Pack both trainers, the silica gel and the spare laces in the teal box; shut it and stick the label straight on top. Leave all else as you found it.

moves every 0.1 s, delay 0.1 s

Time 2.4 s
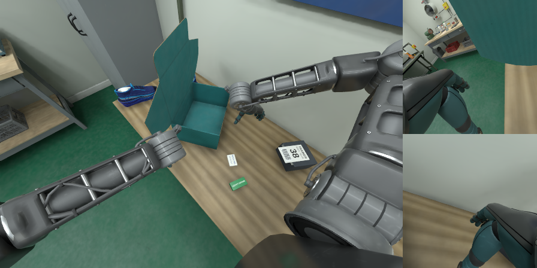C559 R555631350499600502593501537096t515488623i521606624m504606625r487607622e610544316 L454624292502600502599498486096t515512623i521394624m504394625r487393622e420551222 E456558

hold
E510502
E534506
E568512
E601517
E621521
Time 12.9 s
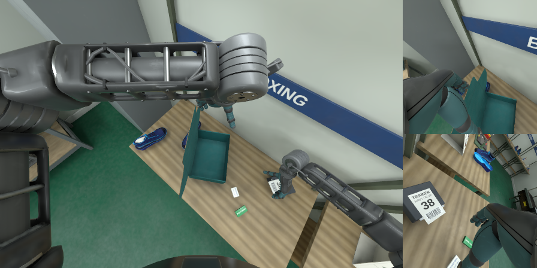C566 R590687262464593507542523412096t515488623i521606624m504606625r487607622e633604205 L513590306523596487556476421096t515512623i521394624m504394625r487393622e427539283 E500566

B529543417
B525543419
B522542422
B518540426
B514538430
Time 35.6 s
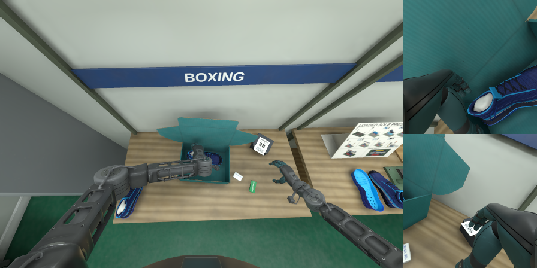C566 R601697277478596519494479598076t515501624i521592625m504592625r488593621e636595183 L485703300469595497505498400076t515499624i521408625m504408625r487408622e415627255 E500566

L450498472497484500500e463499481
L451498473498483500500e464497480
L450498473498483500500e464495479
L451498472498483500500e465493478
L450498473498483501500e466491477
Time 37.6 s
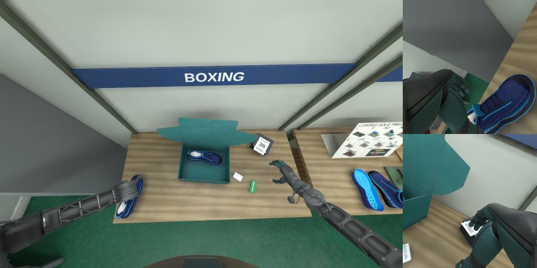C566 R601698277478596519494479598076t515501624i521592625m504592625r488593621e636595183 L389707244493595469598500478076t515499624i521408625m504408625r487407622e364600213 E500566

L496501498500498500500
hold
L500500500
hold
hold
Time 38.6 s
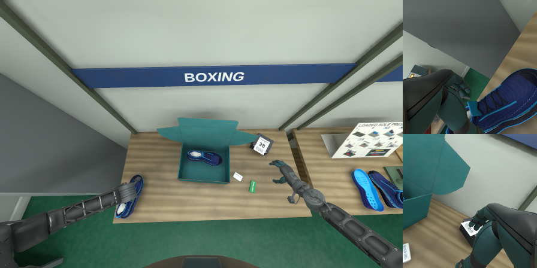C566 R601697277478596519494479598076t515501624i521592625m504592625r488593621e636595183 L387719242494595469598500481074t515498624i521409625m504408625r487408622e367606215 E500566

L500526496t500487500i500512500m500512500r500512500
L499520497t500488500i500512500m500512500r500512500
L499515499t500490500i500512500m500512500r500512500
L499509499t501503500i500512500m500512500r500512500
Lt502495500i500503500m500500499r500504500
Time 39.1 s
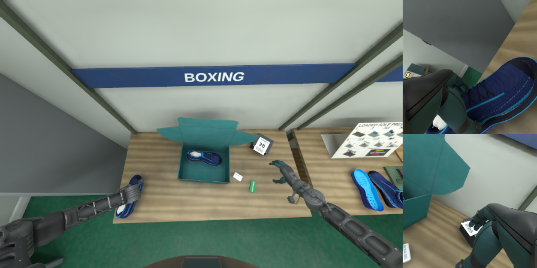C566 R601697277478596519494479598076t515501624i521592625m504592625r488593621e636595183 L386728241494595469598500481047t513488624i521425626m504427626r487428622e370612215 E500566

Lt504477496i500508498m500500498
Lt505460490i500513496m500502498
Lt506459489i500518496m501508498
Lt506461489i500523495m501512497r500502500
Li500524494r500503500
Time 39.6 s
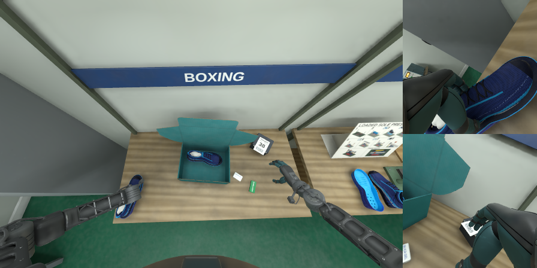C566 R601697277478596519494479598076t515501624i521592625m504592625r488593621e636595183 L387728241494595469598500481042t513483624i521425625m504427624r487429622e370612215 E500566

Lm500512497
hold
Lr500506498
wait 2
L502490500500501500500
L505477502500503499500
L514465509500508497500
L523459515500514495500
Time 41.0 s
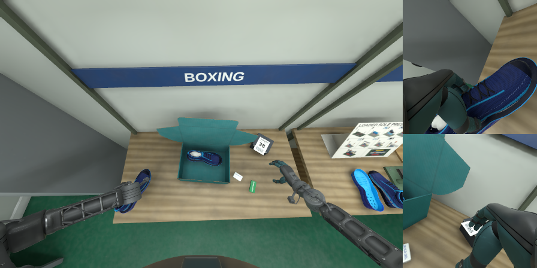C566 R601697277478596519494479598076t515501624i521592625m504592625r488593621e636595183 L405702251495595470586489450041t516483624i521425625m504428625r487432621e365602216 E500566

L541474521501518496500
L544477522502518496500
L546481520502518496500
L547483521503517497500t502462488r501503500
L547486521503517498500
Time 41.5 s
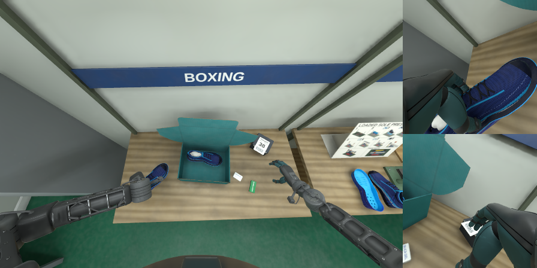C566 R601698277478596519494479598076t515501624i521592625m504592625r488593621e636595183 L428691262492597475564486424041t516483624i521425625m504428625r487432621e370608224 E500566

L548489520503517498500e523521523
L549492519503517499500r500501500e525520526
L550494518503516500500e529521526
L551496517504516501500e533521525
L552498515504516501500e536520525
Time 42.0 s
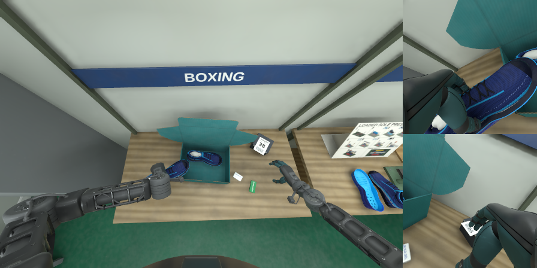C566 R601698277478596519494479598076t515501624i521592625m504592625r488593621e636595183 L453686273487598483538489408041t515483624i521425625m504428625r488431622e384619237 E500566

L552499514503516502500e539518526
L553500512503516504500e542516525
L554500511503515505500e545513524
L554501508503515506500e547511522
L551502505503515506500e547509519
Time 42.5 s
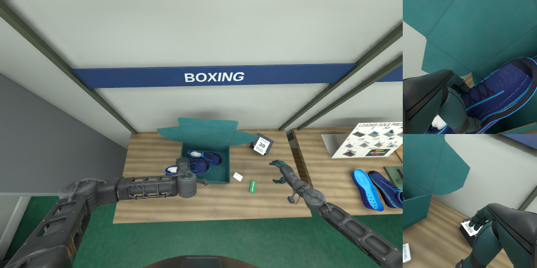C566 R601698277478596519494479598076t515501624i521592625m504592625r488593621e636595183 L481686280477597494511496401041t515483624i521425625m504428625r488431622e407628250 E500566

L543502503503513506500e540505515
L531501502502509504500
L516500501501505502500
L505500500
hold
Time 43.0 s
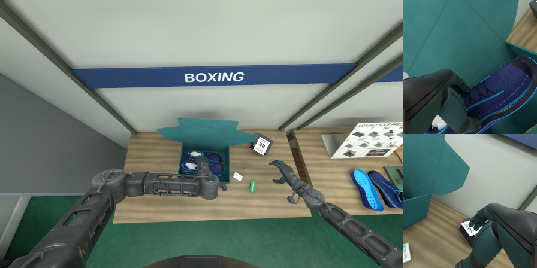C566 R601698277478596519494479598076t515501624i521592625m504592625r488593621e636595183 L497687282468595502493500400041t515483624i521425625m504428625r488431622e420629254 E500566

hold
L500513500500501500500
L501528499
L501539499t502463488r500502499
L501543500500501499500e507508493
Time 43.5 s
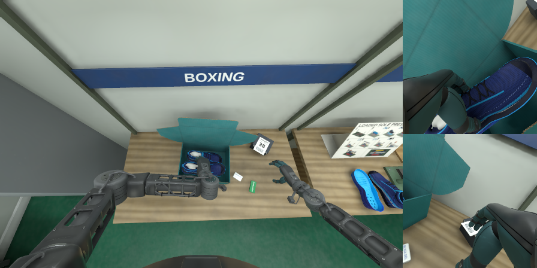C566 R601698277478596519494479598076t515501624i521592625m504592625r488593621e636595183 L497695282468595502492500400041t515483624i521425625m504428625r488431622e422631252 E500566

L500546500e509508493
L500545500i499522495r500504499e512509492
L500542500e513509490
L500539500e514508491
L500531500
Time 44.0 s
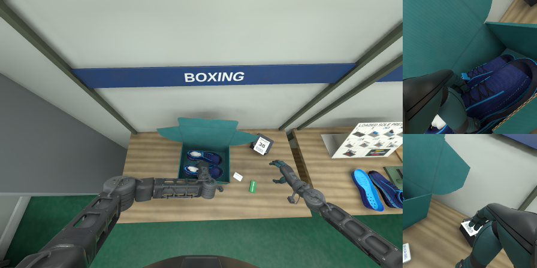C566 R601697277478596519494479598076t515501624i521592625m504592625r488593621e636595183 L497718282468595503492500400041t514483624i520425625m504428625r487431621e428636247 E500566

L501523500500500500500t502472493i500517496m500508498r500503499
L500516500t500490498i500506499m500503499r500501500
L500512500t500501500i500499500m500499500r500499500
L500507500t500503500i500497500m500497500r500496500
Lt500504500i500495500m500495500r500495500
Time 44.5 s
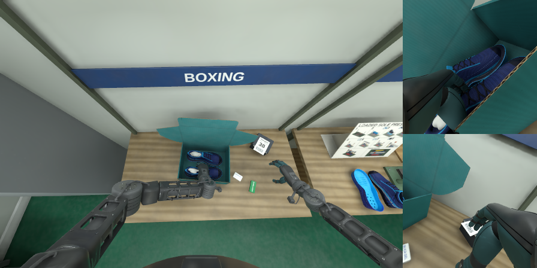C566 R601698277478596519494479598076t515501624i521592625m504592625r488593621e636595183 L497729282468595503491500400046t513486624i520424626m504426625r487430622e432638245 E500566

Lt501506500i500491500m500490500r500487500
Lt502504500i501491500m501491500
Lt502502500i501496500m500495500r500493500
Lt501499500i501502500m500499500
Lt500498500i500504500m500501500
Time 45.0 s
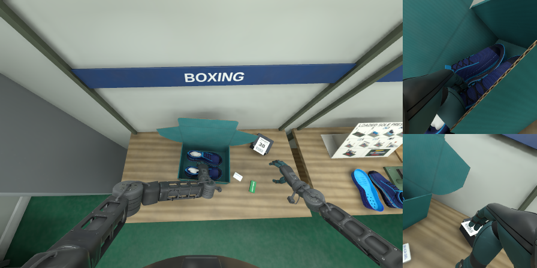C566 R601698277478596519494479598076t515501624i521592625m504592625r488593621e636595183 L497729282468595503492500400061t515491624i521414626m504416625r487417622e432638245 E500566

Rt500499500i499502500m500494499r500499500
Rt500494500i497506500m500477491r500484497
Rt500490500i495510500m501456470r501456480
Rt500489499i495510499m502459455r502452460
Rt500492499i497507499r502466451
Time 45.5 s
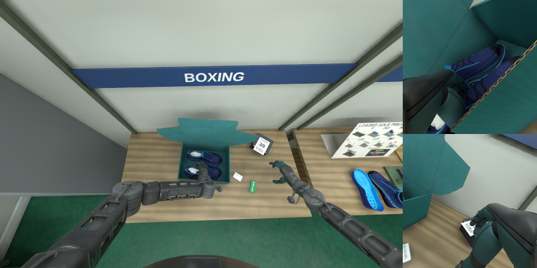C566 R601698277478596519494479598071t515493624i517601625m504557607r489562611e636595183 L497729282468595503492500400057t515489624i521418626m504417625r487417622e432638245 E500566

Rr502488468
Rm500498493
Rm500500495r500500494
hold
R499500500501500500500t500508502i499492502 L500498500
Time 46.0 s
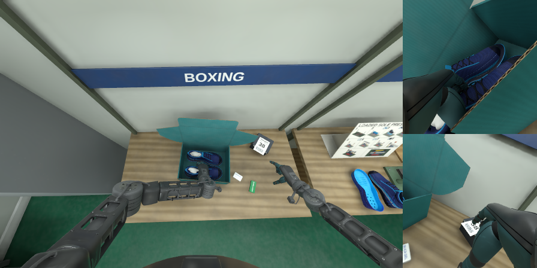C566 R601698277478596519494479598072t515488623i515606624m506543576r490540568e636595183 L497729282468595503492500400057t515489624i521418626m504417625r487417622e432638245 E500566

R494503499502497499500t500510502i499489502 L500488500
R486506497503493497500i500490501 L499476500
R479510495505489496500t500505500i500494500 L499462500e485491511
R474511494507486495500t500503500i500497500 L499452500e482489514
R472512492507485494500e460541468 L493449502498500498500e475486513
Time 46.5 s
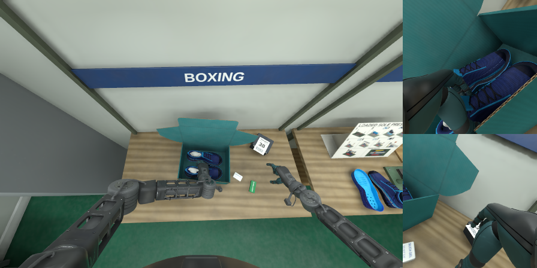C566 R595700275479595522481474595055t515498625i515593625m506544575r490540566e627607173 L498717282469595503492500400057t515489624i521418626m504417625r487418622e425635249 E500566

R473511492507485493500i500497500e465532477 L486451506496500495500e466484510
R474510493506485492500t501507501i501490501m500500498r500501498e474522487 L474457513495500491500e454479506
R475510493505486491500t500501500i500498500m500500499r500500499e484514494 L463466516494500488500e443475500
R475511493504486489500t500509500i500492500m500500498r500500498 L455475517494501488500
R477512494503486489500t500498499i500506499m500500501r500500501 L451482517496502488500
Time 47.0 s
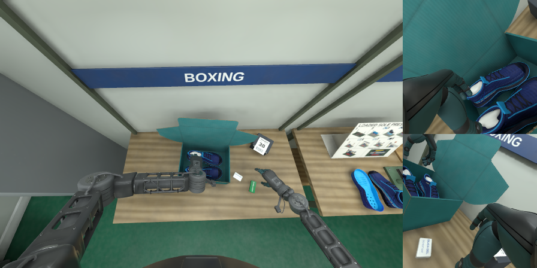C566 R581706272487595528453469583048t515503625i515587626m506544573r490540565e616617167 L485695287483598495491494401057t515489624i521418626m504417625r487418622e400623250 E500566

R479514496502486488500t500498499e505504512 L450489516499502489500
R478516497501487488500i500507500e495511509 L448494516501502490500
R477519500500488487500e481521503 L447497515503503491500
R478523503499488487500 L447498515504504492500
R478527506497489486500 L447500513506504493500
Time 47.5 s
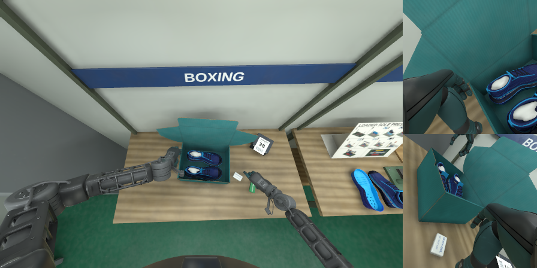C566 R570714271501596529429480567052t515501624i515592625m506544574r490540566e610625171 L459690295501600496485496401057t515489624i521418626m504417625r487418622e375607237 E500566

R479529509496490486500 L447500513507504493500
R482526509496492488500 L447500512508506494500
R487519508497493491500 L449499512509506495500e482475477
R493511504 L459499509508506496500
L469500506506505497500
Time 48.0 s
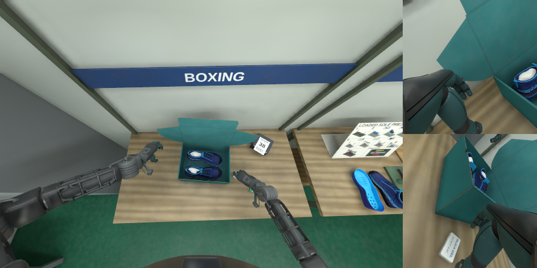C566 R561727274516595525417499556052t515501624i515592626m506544574r490540566e596637176 L432690302511599509476511404057t515489624i521418626m504417625r487418622e363594224 E500566

L484500504504502498500
L495500501
hold
L500500500500500500500
hold
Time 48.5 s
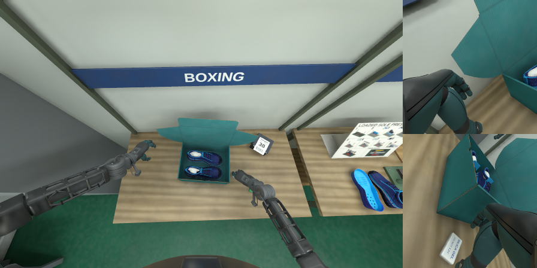C566 R561728274516595525417500556052t515501624i515592626m506544574r490540566e596637176 L426690303514598513473517405057t515489624i521418626m504417625r487418622e362593221 E500566

R500501500
R501508500
R501517501
R502524503e502505515
R501526503e502505518
R502522502e501504515
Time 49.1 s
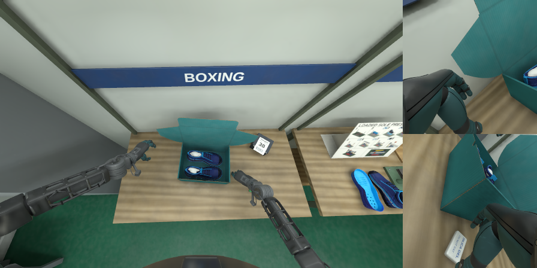C566 R561735275517595525417500556052t515501624i515592626m506544574r490540566e597638182 L426690303514598513473517405057t515489624i521418626m504417625r487418622e362592221 E500566

R501517501e500503512
R501514501e501503510
R501511501e501502508
R500507500e500501505
Re501501504
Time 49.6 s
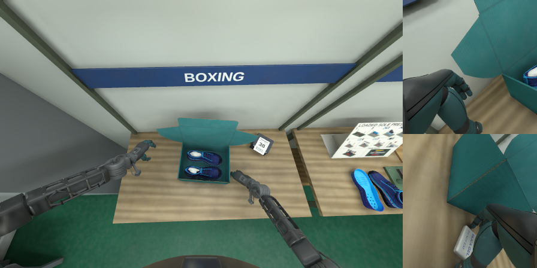C566 R562742276516595526417499556053t515500624i514592625m506544574r490540566e597640186 L426690303514598513473517405057t515489624i521418626m504417625r487418622e362592222 E500566

Rt500502501
hold
R501506499t500503501i501500500
R501503499t501503501
R502500498t500506500i501496500
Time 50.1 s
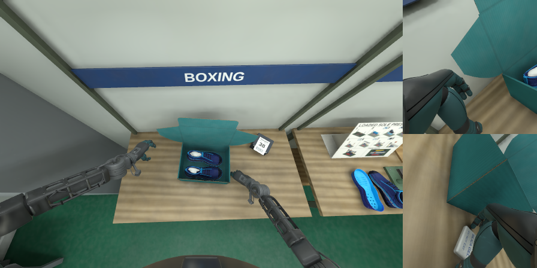C566 R562742276517595525417500556053t515500624i514592625m506544574r490540566e596640185 L426690303514598513473517405057t515489624i521418626m504417625r487418622e362593222 E500566

R501499499t500504500i501495500
Ri500494500
Rt500504500i500494500
Ri500494500
Ri500494500
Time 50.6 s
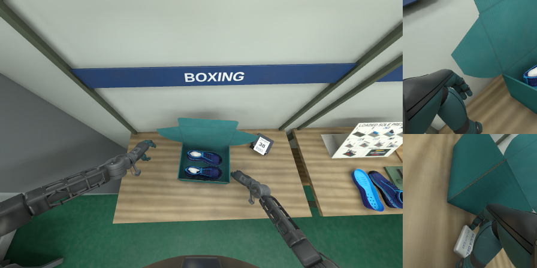C566 R562741276517595525417500556044t515505625i515585625m506544574r490540566e597639185 L426689303514598513473517405057t515489624i521418626m504417625r487418622e362592221 E500566

Rt500503500i500495500
Rt500503500i500495500
Rt500503500i500495500
Rt500501500i500497500
Rt501506500i501493500m500500498r500500498
R500500500500500499500t501508500i501492500m500500497r500500497
Rt501510499i501491499m500500497
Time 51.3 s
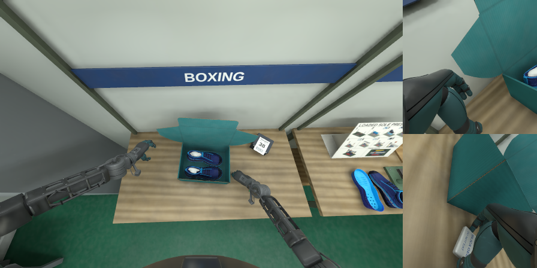C566 R562741276517595525417500556039t515508625i515579625m506544573r490540565e597639185 L426689303514598513473517405057t515489624i521418626m504417625r487418622e362592221 E500566

R500501499m500500497r500500497
Ri501491499m500500497r500500497
Rt500509500m500500497
Rm500500497r500500497
R500499500
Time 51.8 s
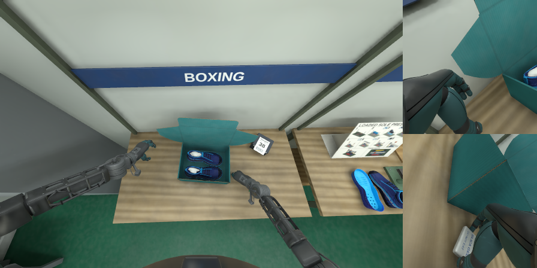C566 R562741276517595526417500556038t515509624i515579625m506544568r490541560e596640185 L426689303514598513473517405057t515489624i521418626m504417625r487418622e362592221 E500566

R500489500m500500497r500501497
R500476501500499501500e506494490
R502463503500497502500m500500497r500501498e515489490
R504454506500496502500e522485493
R502449508500494503500
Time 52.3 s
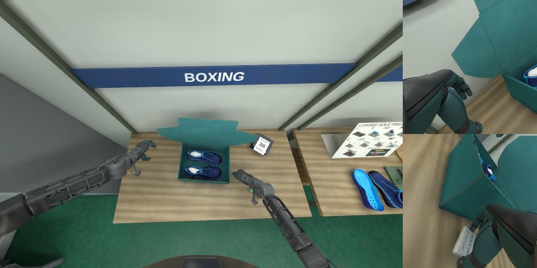C566 R562727277514595526415499553038t515509624i515579625m506544564r490542557e601635180 L426690303514598513473517405057t515489624i521418626m504417625r487418622e362592221 E500566

R497448510500492503500m500501499r500501499
R489450512500491503500
R480454513500491503500
R470462514500490503500e506502518
R461472515500489502500e498508524
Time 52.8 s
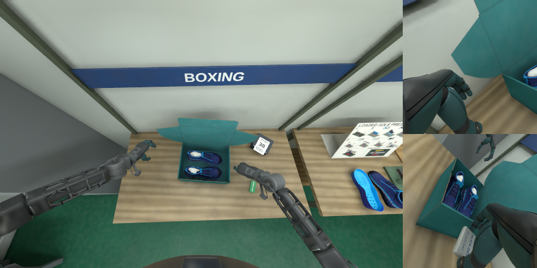C566 R554702283505596528408494538038t515509624i515579625m506545563r490543556e609631184 L426690303514598513473517405057t515489624i521418626m504417625r487418622e362592222 E500566

R454484516500488500500e488515528
R450494515500489500500
R449504513500489499500
R449510512500490498500
R451517511500490497500
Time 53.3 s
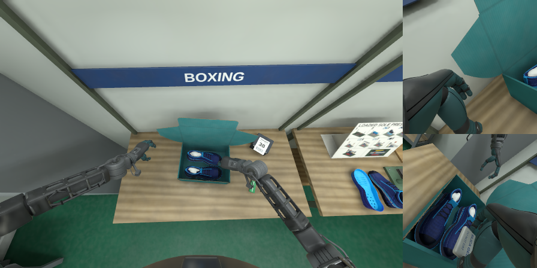C566 R529700290501596528402496519038t515509624i515579625m506545563r490543556e598641199 L426690303514598513473517405057t515489624i521418626m504417625r487418622e362593221 E500566

R454521510500490497500
R463520507500492497500
R473515505500495498500
R486509502499497499500
hold
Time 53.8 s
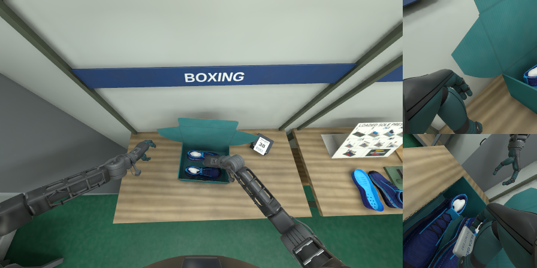C566 R512709293502596528400500507038t515509624i515579625m506545563r490543556e585646209 L426690303514598513473517405057t515489624i521418626m504417625r487418622e362593222 E500566

hold
hold
R500510500
R500521500
R500529500
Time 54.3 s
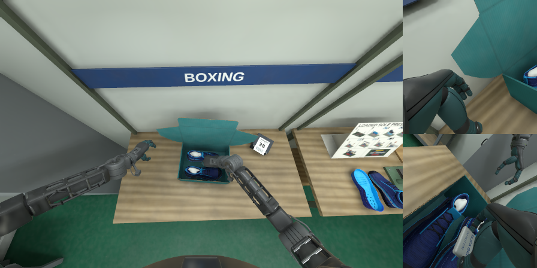C566 R512713294502596528400500507038t515509624i515579625m506545563r490543556e584646210 L426690303514598513473517405057t515489624i521418626m504417625r487418622e362593221 E500566

R500530500e495501505
R500527500e496501505
R500521500e496501504
R500516500
R500512500t500507500i501493499
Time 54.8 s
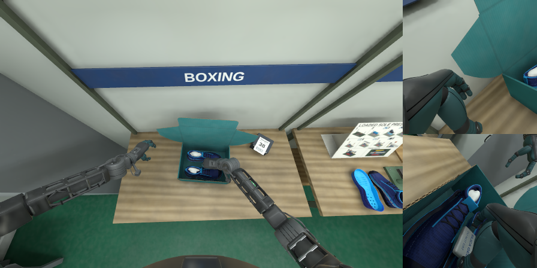C566 R512726294502596528400500507038t515509624i515579625m506545563r490543556e581647212 L426689303514598513473517405057t515489624i521418626m504417625r487418622e362592221 E500566

R500507500t500502500i500498500
R501503500t500499500i500501500
Rt500497500i500503500
Rt500495500i500505500
Rt500492500i500511500m500499505r500498504
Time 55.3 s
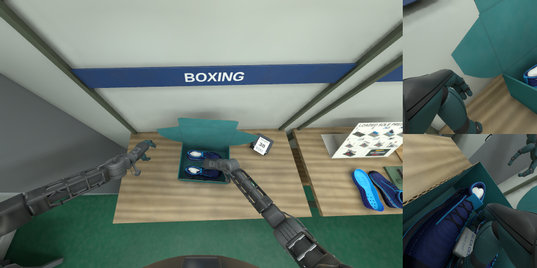C566 R512728293502596528400500507043t515506624i515582625m506545563r490543556e581647213 L426689303514598513473517405057t515489624i521418626m504417625r487418622e362592221 E500566

Rt500497500i500509500m500498507r500499505
Ri500505500m500498508r500499505
Rt500502500m500500506r500499506
Rm500501504r500499505
hold
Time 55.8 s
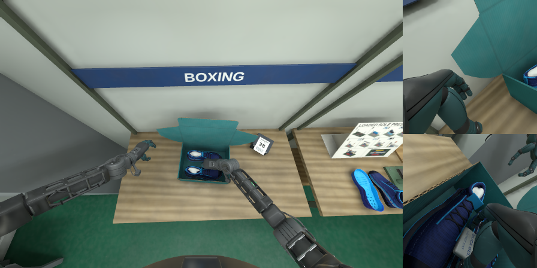C566 R512728293502596528400500507049t515503624i515590625m506543573r490540564e581647213 L426689303514598513473517405057t515489624i521418626m504417625r487418622e362592221 E500566

hold
R499487500m500500501r500500501
R500472500t500494500i500506500
R504459499501498500500t500491500i500509500
R510454497501495500500i500508500
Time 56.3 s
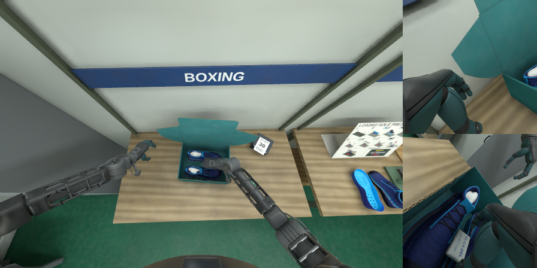C566 R512718293502596528400500506057t515498625i515596626m506543574r490540566e584646211 L426689303514598513473517405057t515489624i521418626m504417625r487418622e362592221 E500566

R520459494501489500500
R529470490501484500500
R535479488501481501500
R535483486501481501500
R535486485501481500500
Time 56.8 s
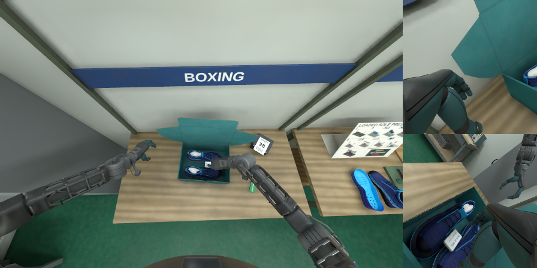C566 R527702288493595530402500478063t515494624i515600625m506543574r490540566e602638210 L426689303514598513473517405057t515489624i521418626m504417625r487418622e362592221 E500566

R536489484500481500500
R537493483500481500500
R537496482501481500500
R537500480501481500500
R538503481500482500500
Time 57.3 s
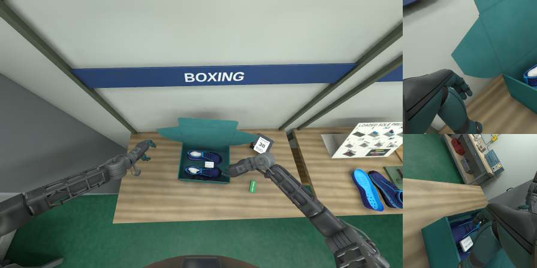C566 R546698278483595528416500446063t515494624i515600625m506543574r490540566e617628209 L426689303514598513473517405057t515489624i521418626m504417625r487418622e362592221 E500566

R539508480500482500500
R539513479500481500500
R540518479500481500500
R540522480500481499500
R541527481500481499500
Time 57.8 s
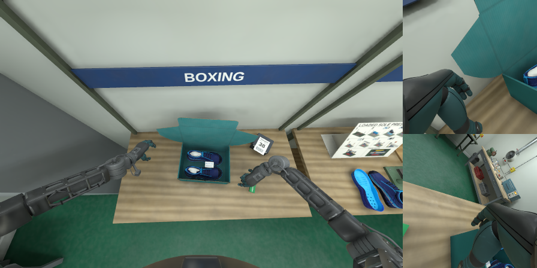C566 R566706268475595521438501421063t515494624i515600625m506543574r490540566e624620207 L426689303514598513473517405057t515489624i521418626m504417625r487418622e362592221 E500566

R540532483500482499500
R538535486499484499500
R535536488499485499500
R528531491499488500500
R520523494500491500500
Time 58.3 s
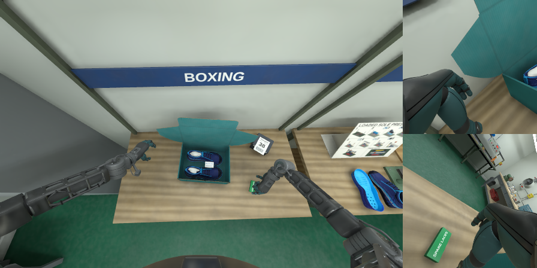C566 R585723260470595512463500407063t515494624i515600625m506543574r490540566e622623211 L426689303514598513473517405057t515489624i521418626m504417625r487418622e362592221 E500566

R510513497500495499500
hold
R500500500
hold
hold
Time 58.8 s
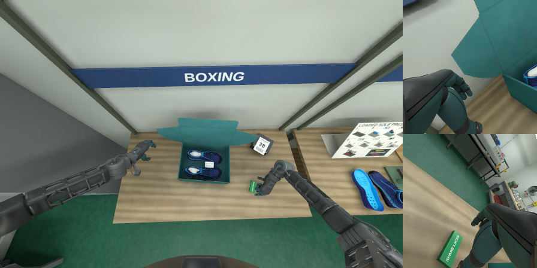C566 R588726259470595510467500406063t515494624i515600625m506543574r490540566e620624212 L426689303514598513473517405057t515489624i521418626m504417625r487418622e362592221 E500566

hold
R499513501
R498525501
R495529501
R496526501
R498521501
